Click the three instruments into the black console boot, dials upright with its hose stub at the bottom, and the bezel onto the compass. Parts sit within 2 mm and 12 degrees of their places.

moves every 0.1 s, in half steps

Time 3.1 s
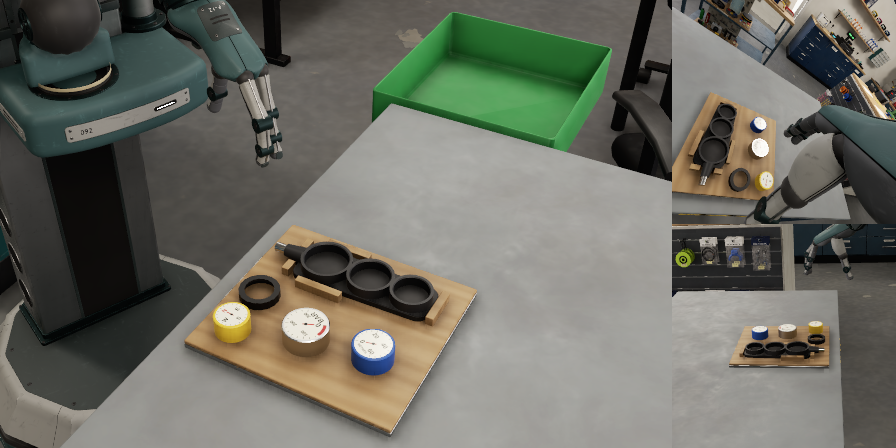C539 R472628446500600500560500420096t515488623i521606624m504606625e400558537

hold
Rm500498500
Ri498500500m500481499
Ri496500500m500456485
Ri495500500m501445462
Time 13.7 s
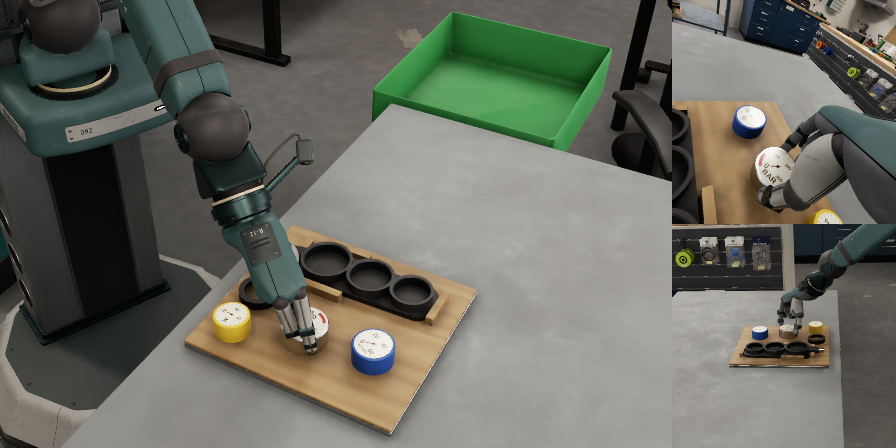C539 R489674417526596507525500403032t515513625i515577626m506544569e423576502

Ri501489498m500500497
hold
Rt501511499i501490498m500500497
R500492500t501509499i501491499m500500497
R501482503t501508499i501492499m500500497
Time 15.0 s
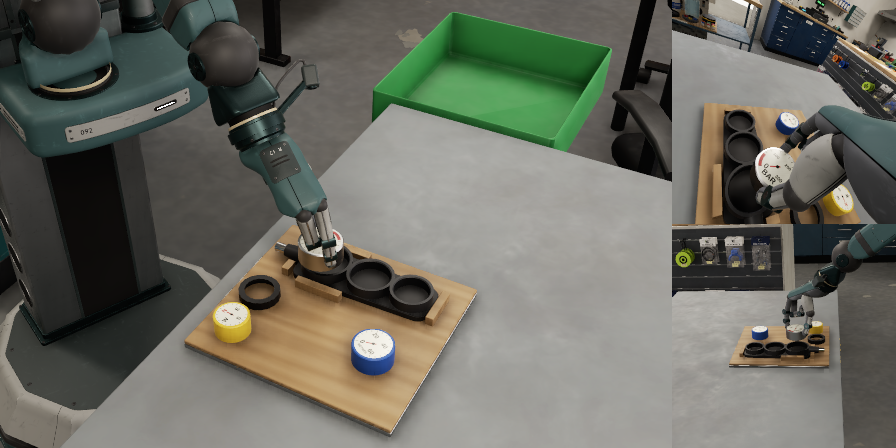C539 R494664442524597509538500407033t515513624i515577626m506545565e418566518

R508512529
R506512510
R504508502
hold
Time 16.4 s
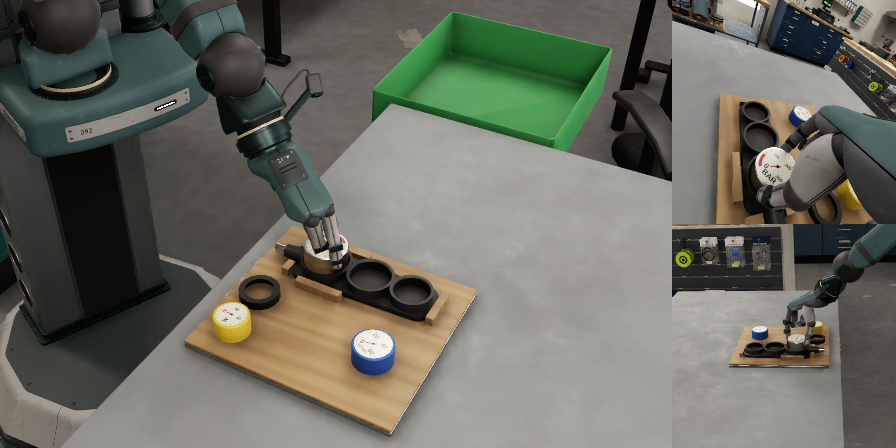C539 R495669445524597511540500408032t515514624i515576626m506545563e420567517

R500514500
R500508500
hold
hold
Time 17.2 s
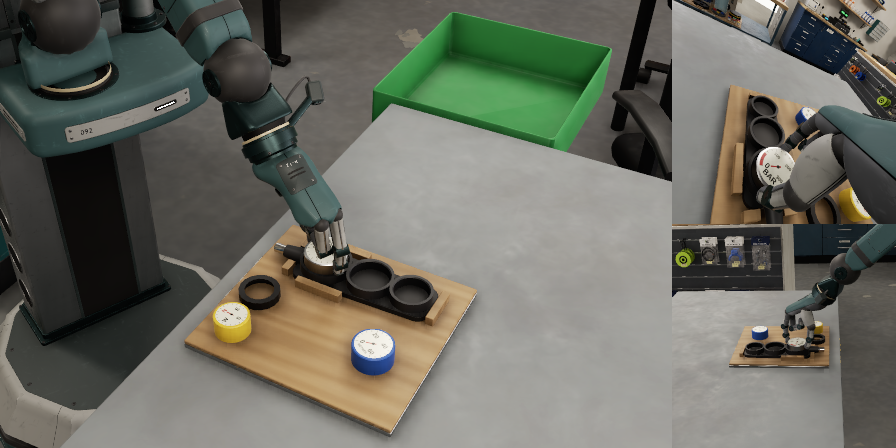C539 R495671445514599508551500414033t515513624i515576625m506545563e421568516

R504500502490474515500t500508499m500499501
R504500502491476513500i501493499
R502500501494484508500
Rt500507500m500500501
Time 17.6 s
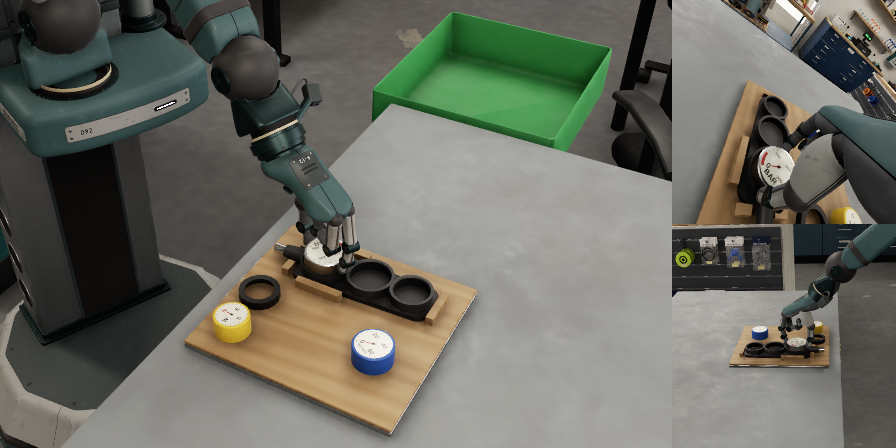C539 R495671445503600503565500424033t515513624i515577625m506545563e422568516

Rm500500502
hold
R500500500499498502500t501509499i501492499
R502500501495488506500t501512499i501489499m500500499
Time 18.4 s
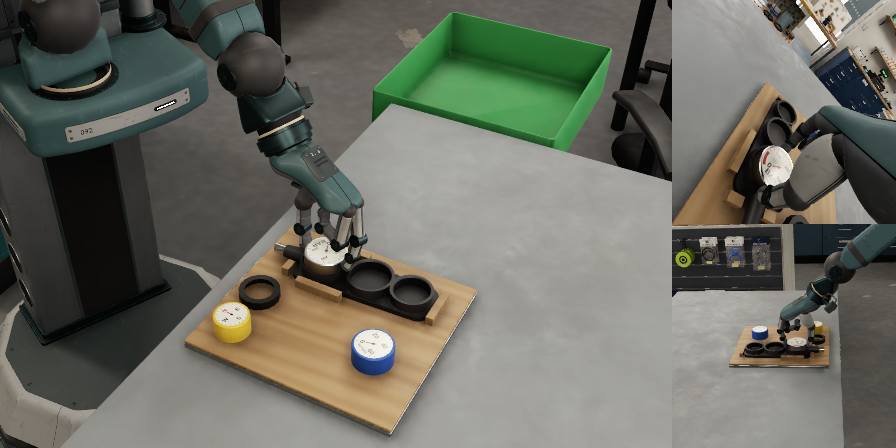C539 R495671446493599490581499441032t515513625i515576625m506545563e423568516

R501502503483472512500
R501502503480470512500
R500502504480470512500
R500504504479472510500
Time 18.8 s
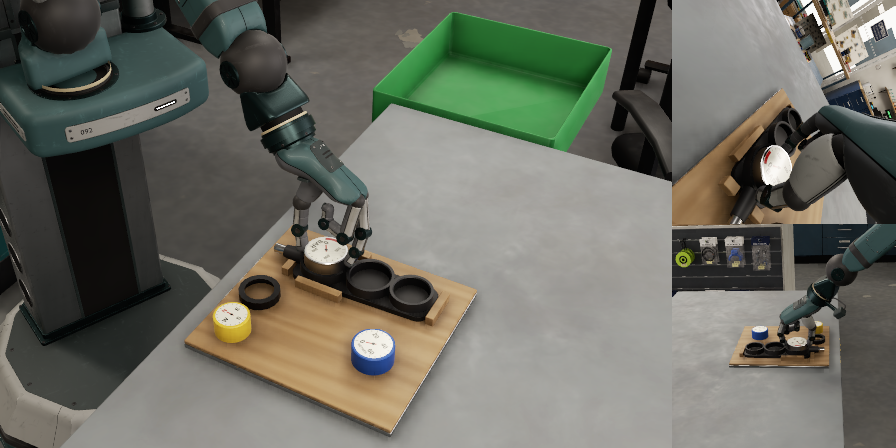C539 R495671446489596474592500460032t516513625i515576625m506545563e423568517

R500504504478472509500
R500504504476474508500
R500504504477476506500
R499502502487486504500
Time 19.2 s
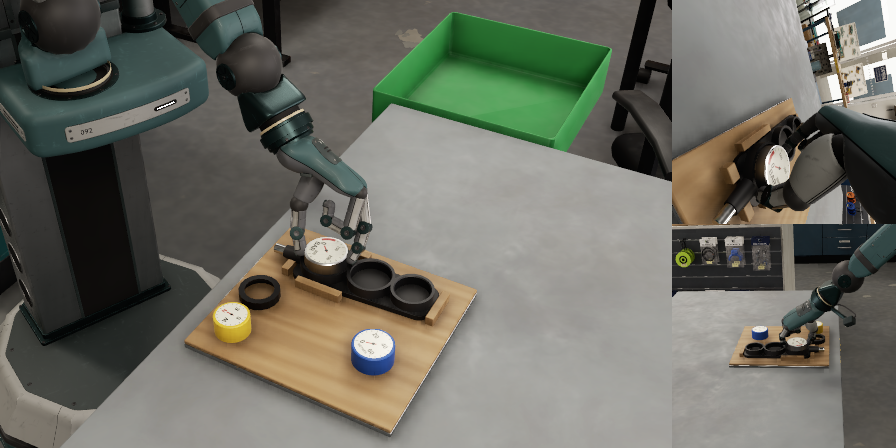C539 R496671446491589456598500478032t516513625i515576625m506545563e422567519

hold
R498502499500500500500
hold
hold
Rt498509499i501491499
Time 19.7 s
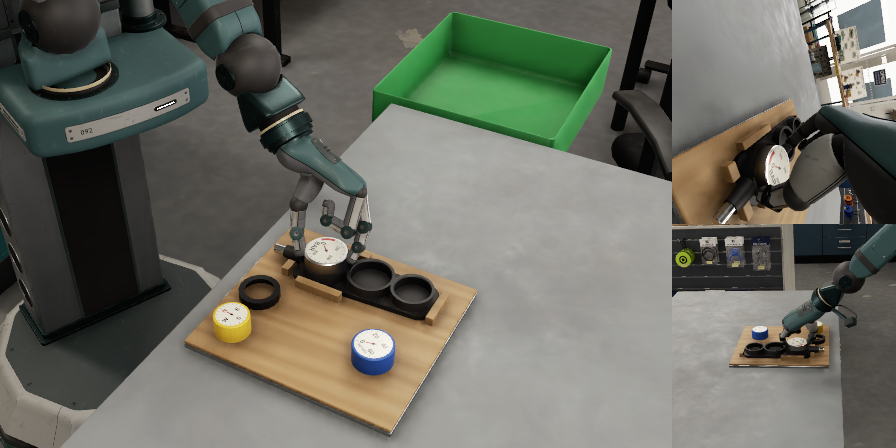C539 R495671446491589455598500479032t516513625i515576625m506545563e422567519

Rt499503500i500497500
Rt500499500i500501500
Rt500497500i500503500
Rt500495500i500505500
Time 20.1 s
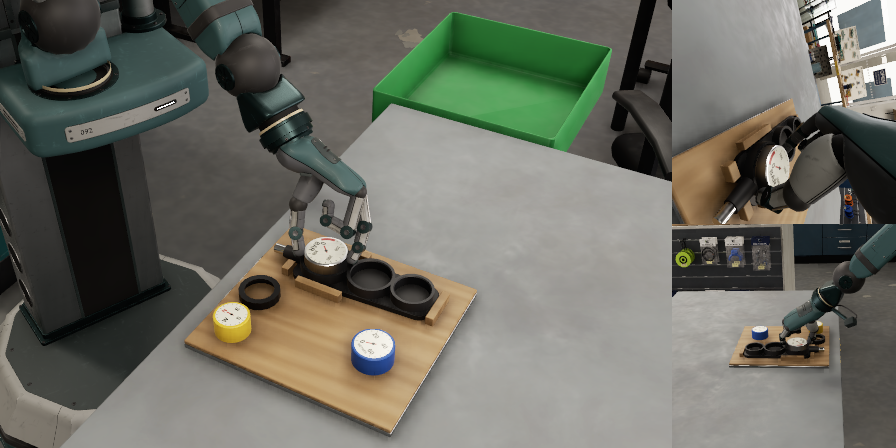C539 R495671446491589455598500479035t515512625i514578625m506545563e422567519

Rt500496500
Rt500499500i500504500m500500501
Rm500499505
R500496500m500500506
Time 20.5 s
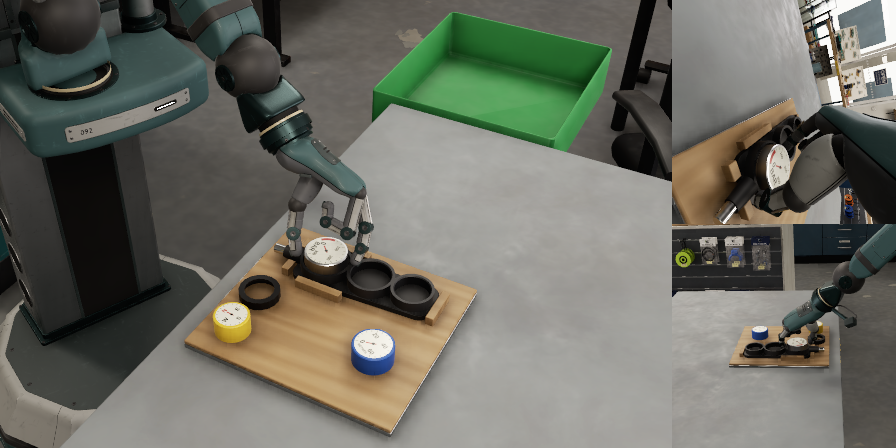C539 R495672446490589456598500479040t515509625i514583625m506544565e422567519

R500482500t500501500m500500506
R500470500t500505500i501494500m500500507
R501476498508510497500t500511500i501488500
R500490496518520496500t500511500i501488500
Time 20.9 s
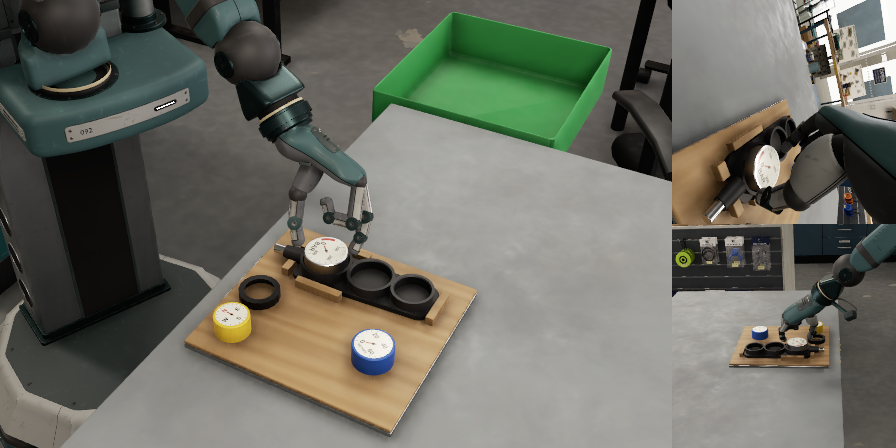C539 R495667446490590458597500476032t515514625i515578625m506544573e420566520

R500498496521524493500t500510500i500490500
R500498496521524493500t500508500i500495500
R499498497520524492500t500503500i500497500
R500500496518526491500t500500499
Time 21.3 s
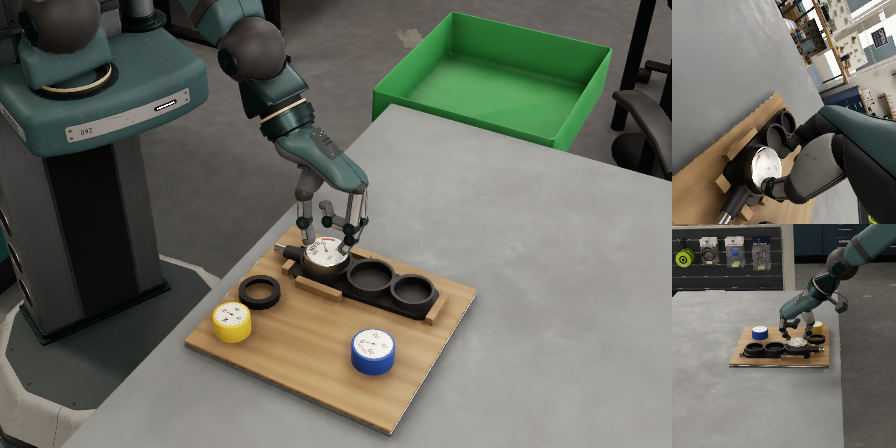C539 R495667446489596475591500459017t515524625i516569625m506544574e421566519

R497500496518526491500t500504499i500494499m500500499
R497500496518526491500t500501500i499500500m499500500
R497498496516526490500t500504499i500497499m500500499
R497500496515526488500t499500500i500502500m500500501
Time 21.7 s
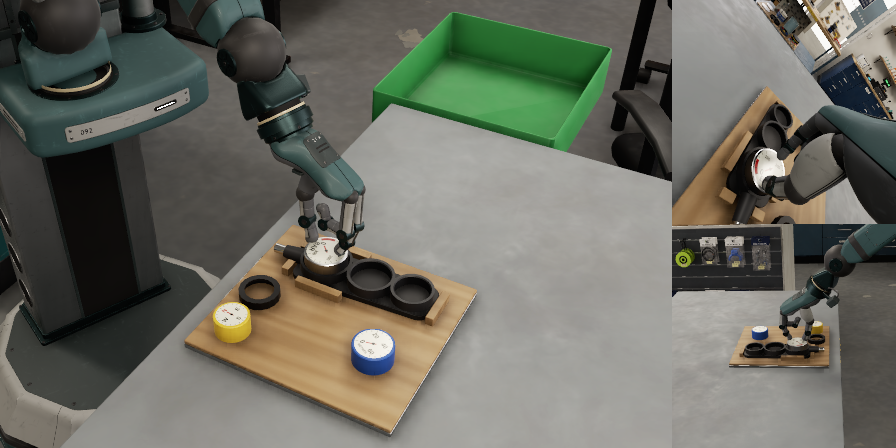C539 R495667446493599490581500441014t515526624i515566625m506544574e421567518

R497500496513526487500
R496502498513524488500t500499501
R496506498508516493500
R498510499
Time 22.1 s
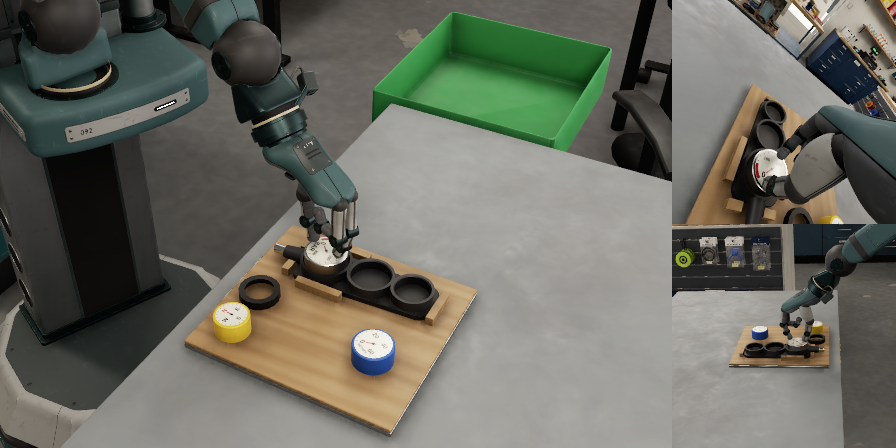C539 R495668446500600500570500428015t515526624i516567625m506544575e421567517

R500512500
R500518500
R500524500
R500528500i499501501
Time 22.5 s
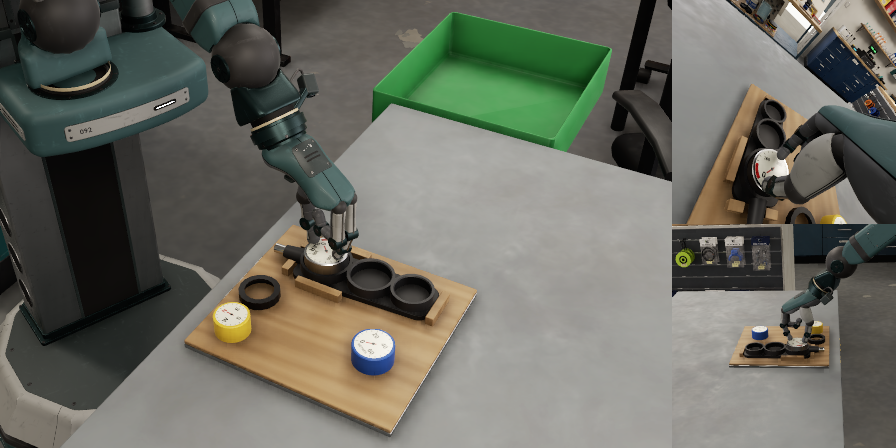C539 R495668446501600499569499428015t515525625i516566625m506544575e421567517

R500534500i499502501
R500538500t500501500
R498540499
Rt501502500
hold
Rt501503500i500503501
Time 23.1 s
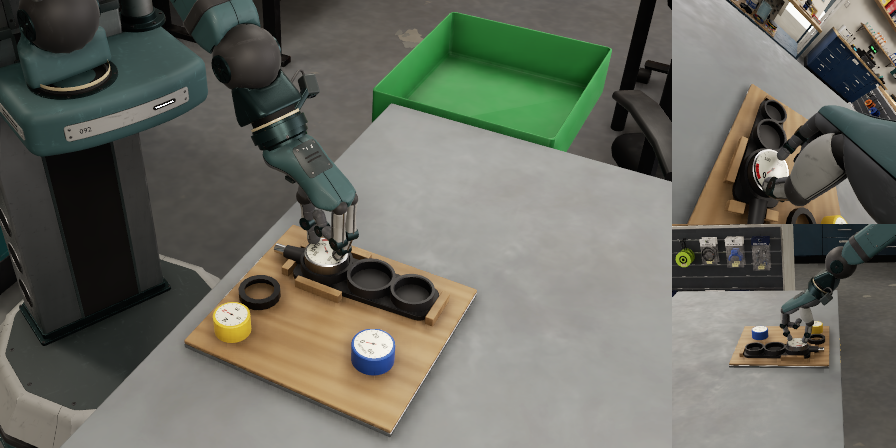C539 R495668446501600500569499428015t514525624i515566625m506544575e422568516

R497536501t501496500i500511501
R497514501t501484500i500524500
R498494499t501480500i500527499
R499488497502506496500t501484500i501528499
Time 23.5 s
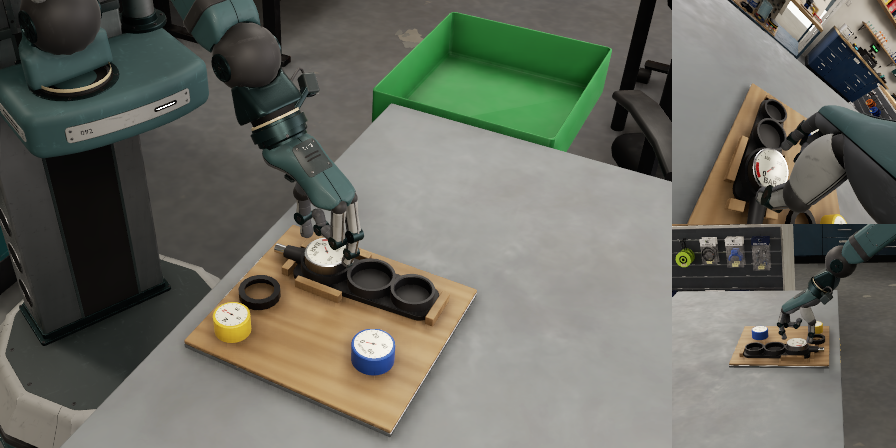C539 R495667446500600500569500428041t515510624i515589625m506544575e421567517

R498490499505512494500t500496500i500506500
R497496501506514492500i500494501
R498500499506516492500i499491501
R496500498506516492500t500501500i500494500
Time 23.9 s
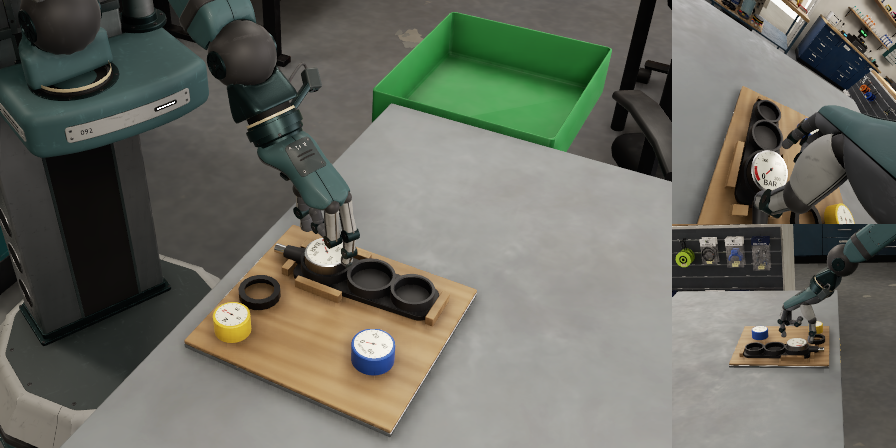C539 R495667446507600505560500420041t515508624i515586625m506544575e420567518

R497500496506516492500
R498500499506516492500
R498500499505514489500
R498500499505514489500
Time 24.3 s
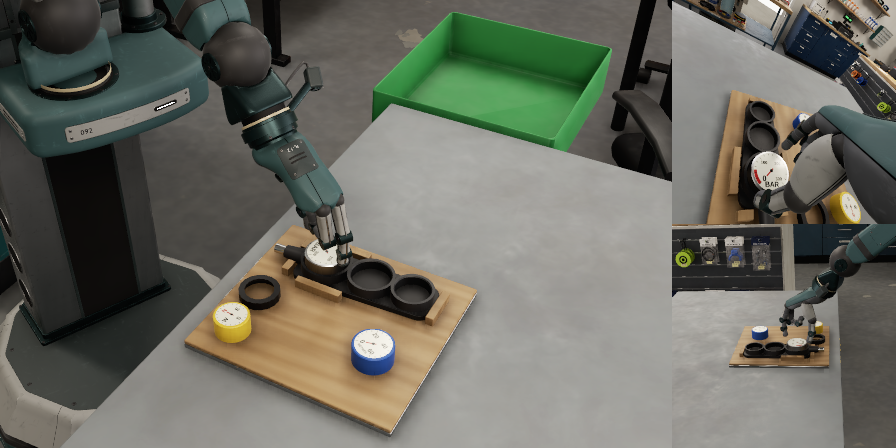C539 R495667446514599508551500414040t516509624i515584625m506544575e419566518

R497502501505514491500
R498512499503508495500
R498522499
R498522499
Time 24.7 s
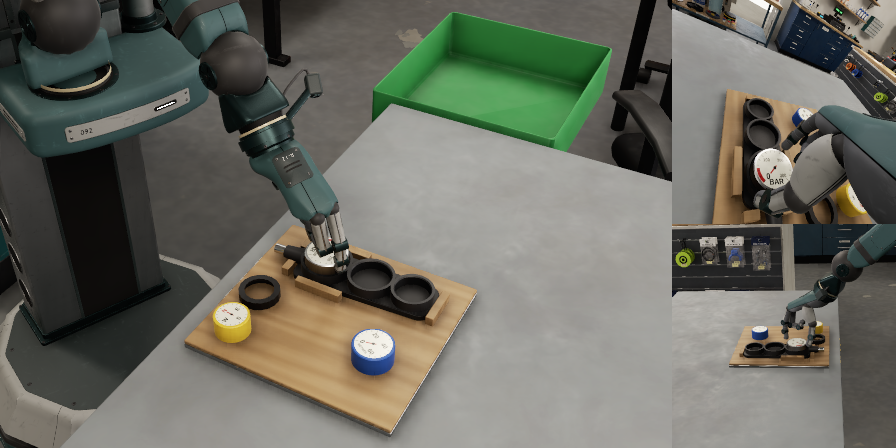C539 R495670446518598509546500411040t516509624i515584625m506544575e420567517

R500516500
R500510500
R500504500
hold
Rt500505500i500494500
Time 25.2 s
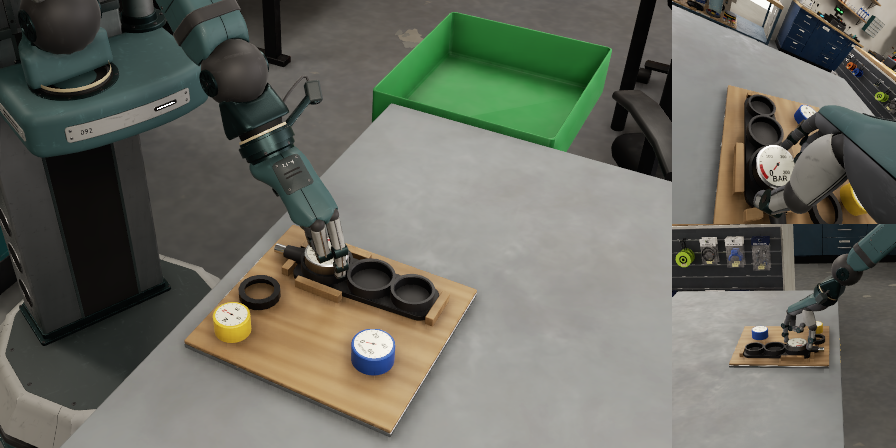C539 R494671446518598509546500411040t516509624i515584625m506544575e421567516

hold
Ri500495500
Rt500504500i499500500
Ri500501500
Rt500504500
Rt500502500i501496500m500500499
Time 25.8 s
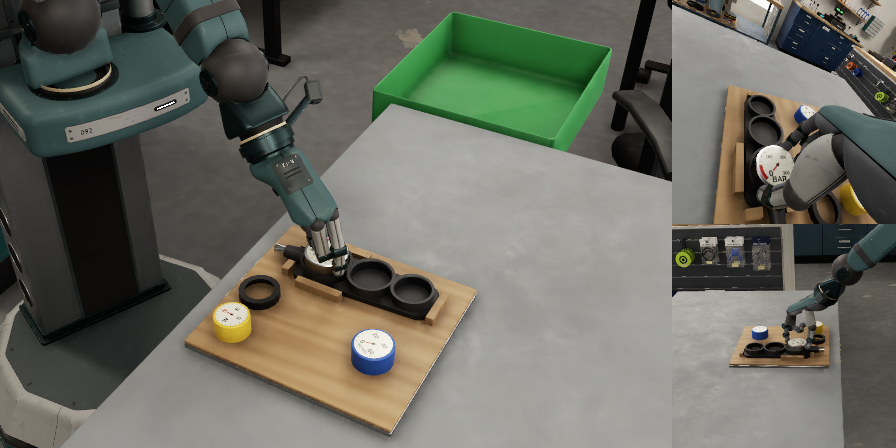C539 R494671446518598509547500411033t515515624i515581625m506544575e421567516

Rt500506500i501491500m500500497
Rt501509499i501488499
R500498500m500500497
R500496500t500511499i500489499m500500497
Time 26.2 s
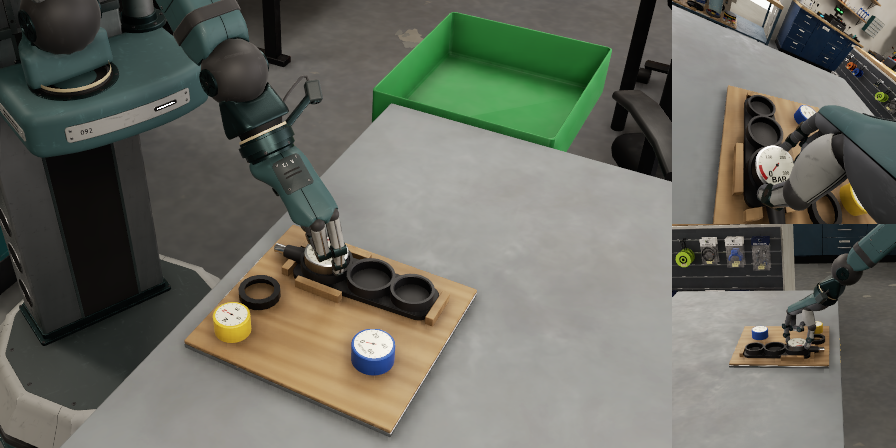C539 R494671446518598509546500411031t515515624i515578625m506544571e421567516

R500494500m500500497
R500492500m500500497
Rm500500497
hold
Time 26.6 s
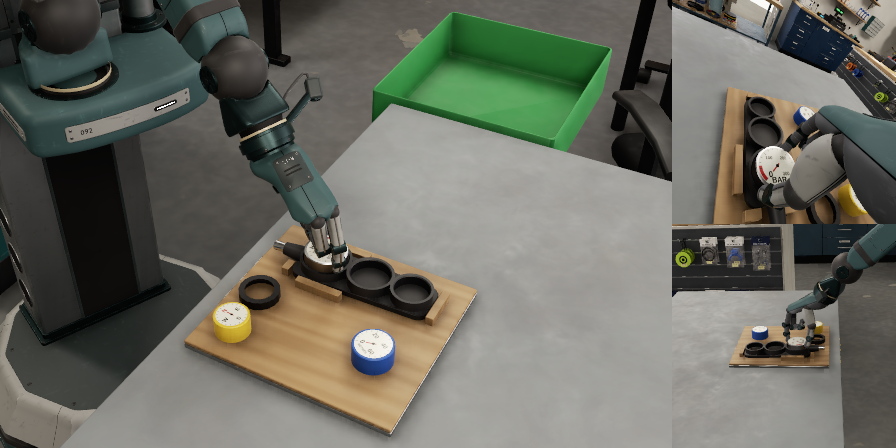C539 R495670446518598509547500411031t515515625i515578626m506544567e420567517

Rm500500497
hold
Rm500500497
R500502500
R500506500t501508499i501492499m500501499
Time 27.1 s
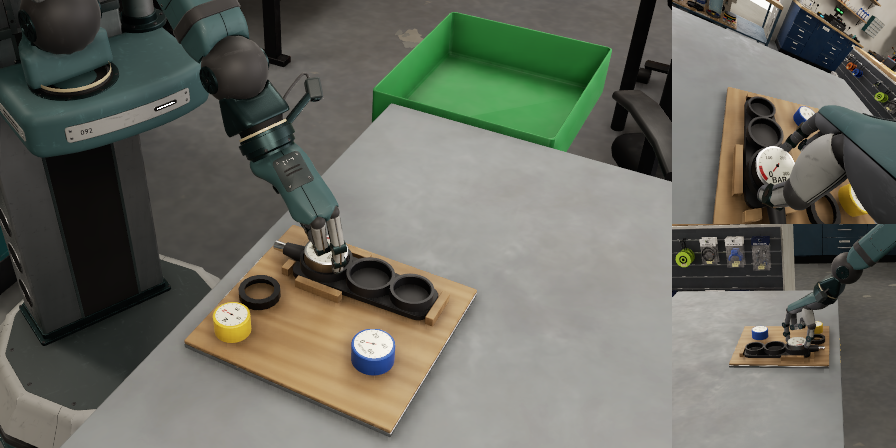C539 R495671446518598509547500411031t515515625i515578626m506544564e420567516

R498506499t500503500i500497500m500500501
Rt500499500i500501500
Rt500497500i500503500
Rt500495500i500505500
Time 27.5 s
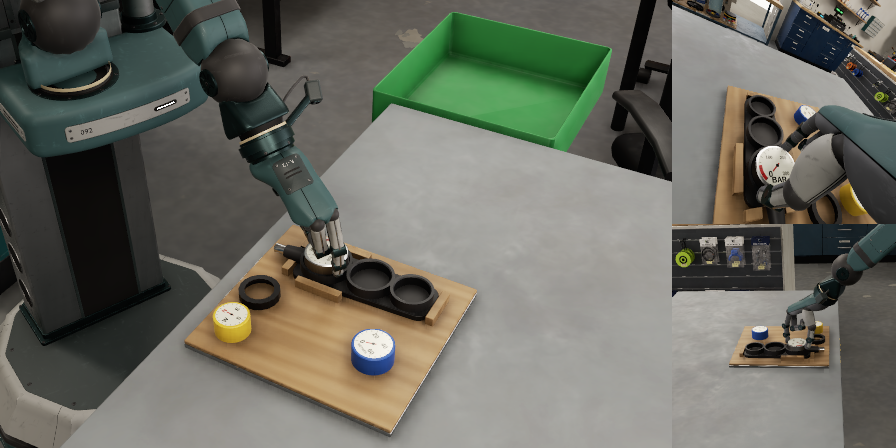C539 R494671446518598509546500411034t515513625i515580626m506544564e421567516

R500500500t500494500i500505500m500500505
Rt500497500m500500506
Ri500501500m500500506
R500496500m500500505
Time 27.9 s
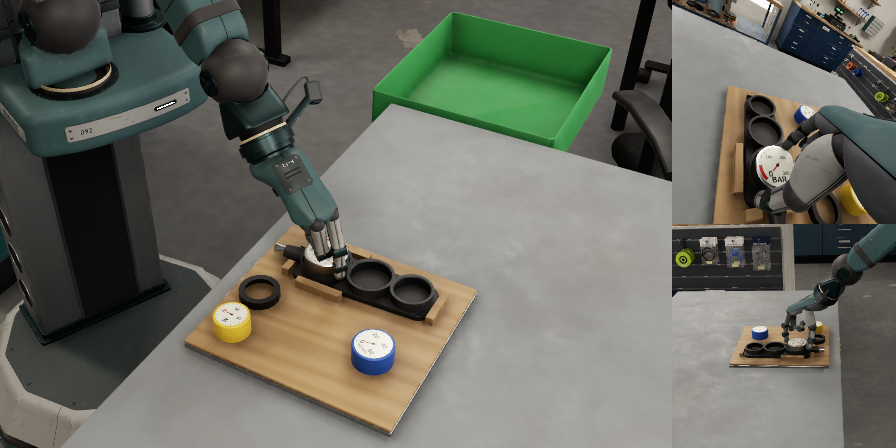C539 R494671446518598509546500411040t515509625i514585626m506544570e421567516

R500482500
R498468499501504498500t500504500i501496500m500500503
R487474491504514493500t500503500i501497500m500500501
R473484478506524488500t500503500i500497500m500500501
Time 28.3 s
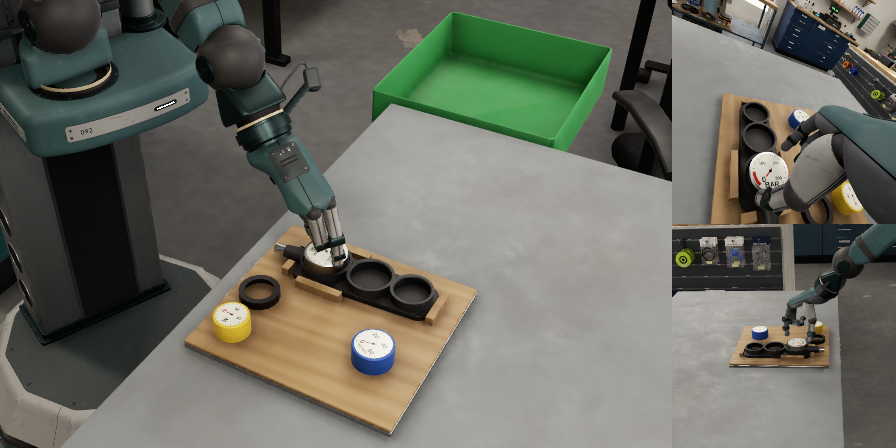C539 R493666445521597509542500409036t515511625i515582626m506544574e418566518

R461494467505530485500t500503500i500497500
R452496458505532485500t500501500i500499500
R446498452504532484500t500503500i500496500m500500499
R442500451503530486500t500499500i500501500m500500499
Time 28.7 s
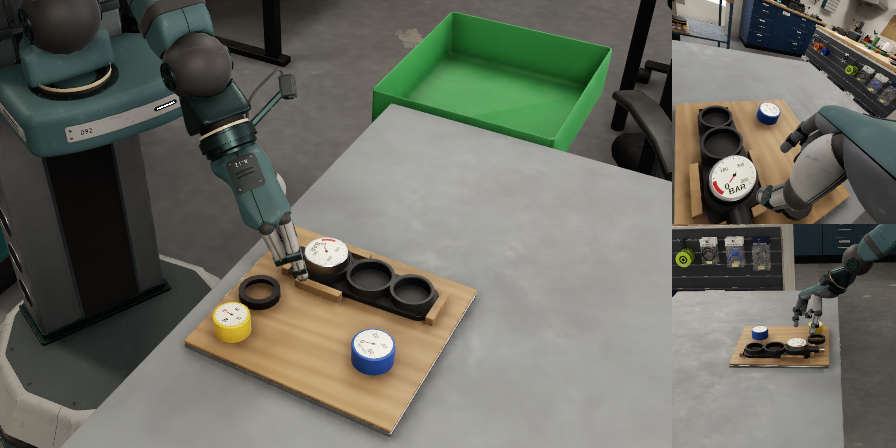C539 R484665436534594507520500402033t515513625i515580626m506544574e415565517

R442502451501530485500t500499500m500500501
R442504451502530483500m500500501
R445504454500530482500
R451504460498530481500
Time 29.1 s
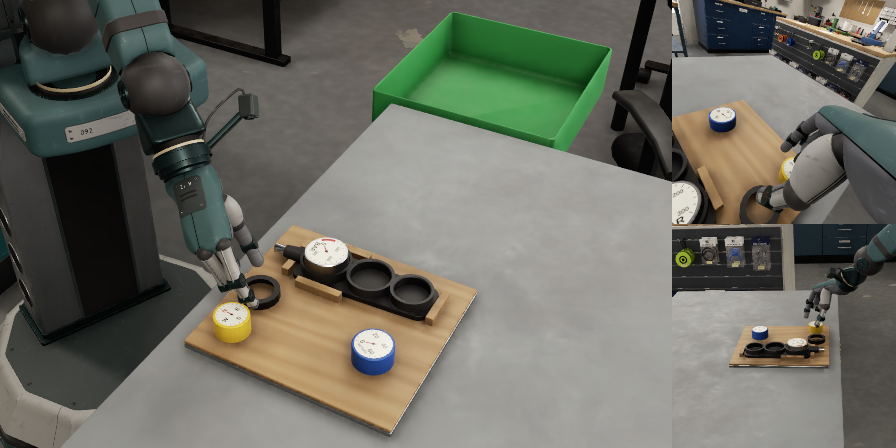C539 R473666426547588499497500400034t515513625i515581626m506543575e412565515

R461508471497526479500
R471510481497524479500
R483506489498514486500
hold
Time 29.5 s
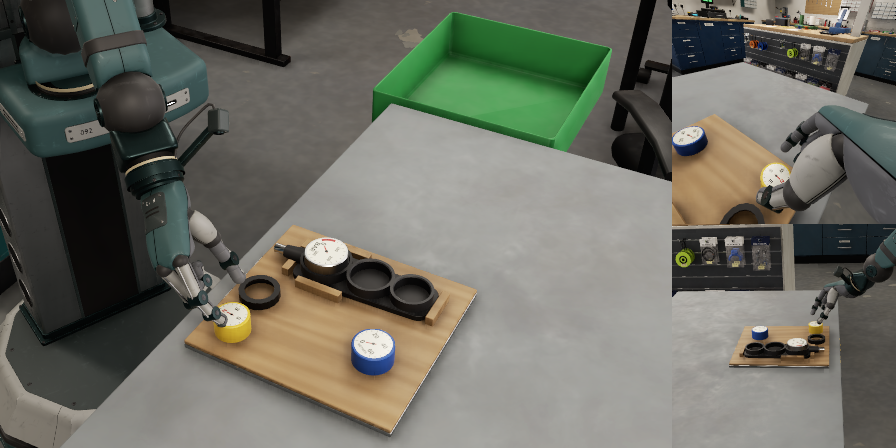C539 R468667421558581489481500402035t515513625i515581626m506543575e411566513

hold
hold
R498510499
R500522500
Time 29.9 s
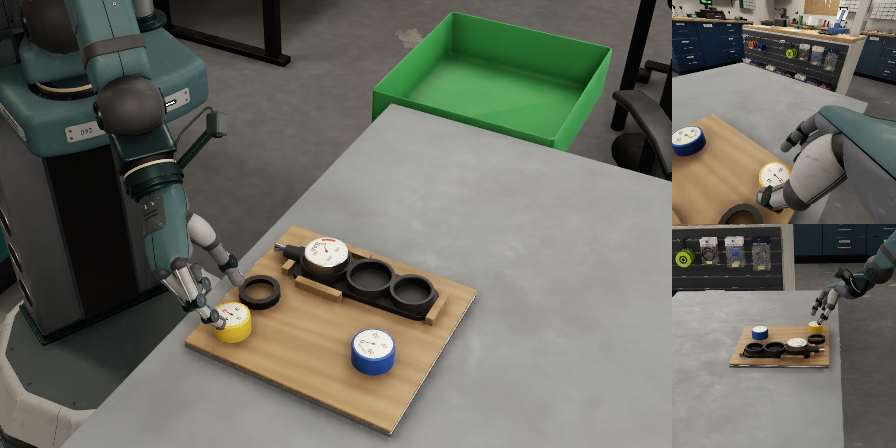C539 R467668421558581489481500402035t515513625i515581626m506543575e411566512

R500528500
R500526500
R500520500
R500512500
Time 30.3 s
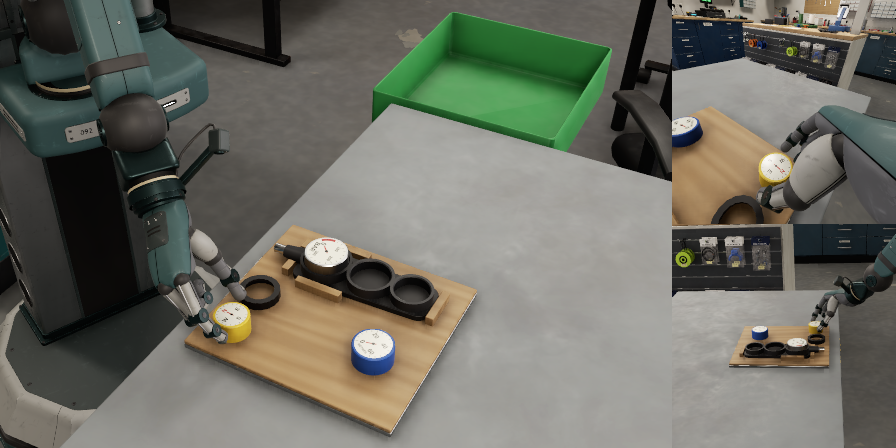C539 R468673421558581489481500402035t515513625i515581626m506543575e412568509

R500506500
hold
hold
Rt500505500i500495500
hold
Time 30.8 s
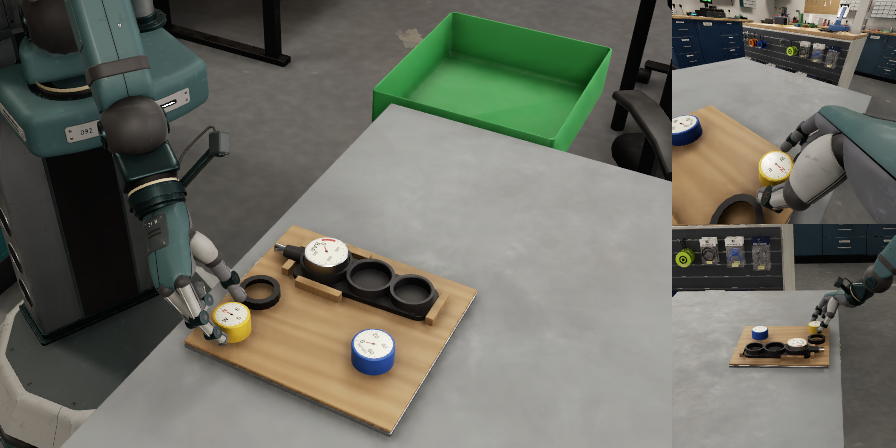C539 R468674421558581489481500402033t515513625i515580626m506543575e413568508

Rt500505500i500495500
Rt500504500i500494500
Rt500504500i500494500
Rt500504500i500494500
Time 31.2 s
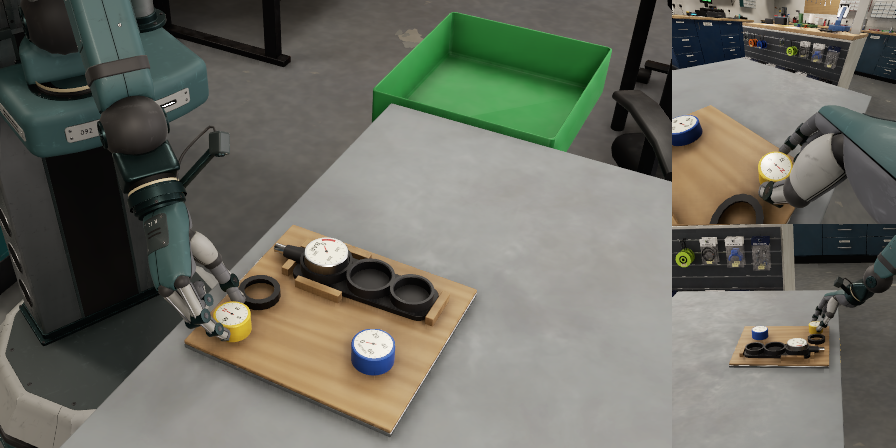C539 R468674421558581489481500402025t515519625i515573626m506543575e413568508

Rt500502499i500497499
Rt500506499i500494499m500500498
Rt501510498i501490498m500500497
Rt501511498i501489498m500500497
Rt501512498i502489498m500500497
Rm500500497
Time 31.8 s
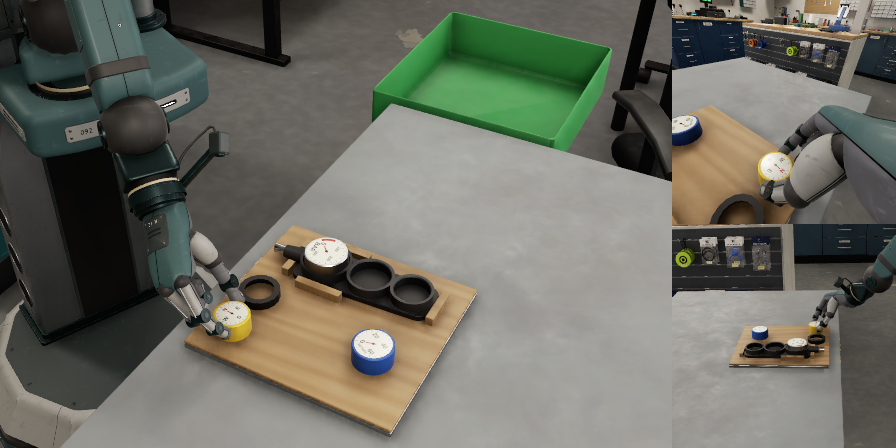C539 R468674421558581489481500402023t515520624i515572626m506544571e413568508

Rm500500497
Rm500500497
hold
R500500500499498502500t501510499m500500497
R500498500501492512500t500509499i500490498m500500497
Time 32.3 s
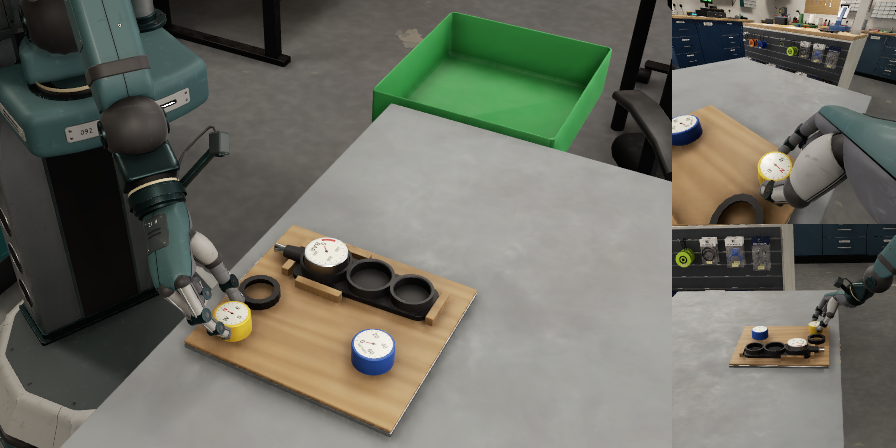C539 R468674421558581489481500402023t515520624i516572626m506544567e413568508

R503498499503484521500t500508499i500491498m500500497
R504496497503478526500t500507499i500492499m500501498
R504498497503476529500i501493499
R504498497503476526500
